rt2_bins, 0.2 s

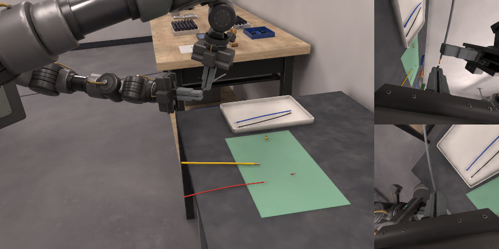R 581 -369 134, -6 25 -97, 26 -93 -26, 3. L 525 -376 124, 26 -97 0, 0 0 100, 2. Camera -179 -920 494, 68 57 -46, 61 -79 -8

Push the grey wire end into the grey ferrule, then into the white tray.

0 128 128 128 128 128 128 254 131 129 128 128 128 128 243
